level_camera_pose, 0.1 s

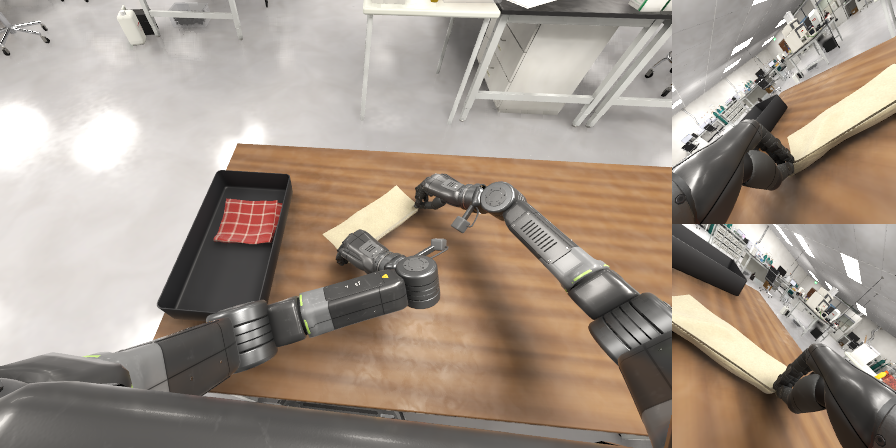R 226 613 501, -22 94 26, -61 -34 71, 0, tips 13 44 123, 22 48 125, 5 51 126, -13 47 122, -27 49 109. L 43 612 346, -23 94 26, 61 35 -71, 0, tips 16 -41 124, 22 -53 126, 6 -49 126, -13 -47 122, -28 -49 109. Base. Head 6 54. Camera 649, 0 82 58, 100 0 0
R557653375478594526439466571000t500500500i500500500m500500500r500500500l500500500 L511653336477594526561535429000t500500500i500500500m500500500r500500500l500500500 B500500500 E500500

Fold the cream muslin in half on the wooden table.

R559656373476593527439464571000t508534479i496478489m500486492r500501500l500501500 L513655334476593528560537429000t504462477i497526487m499513493
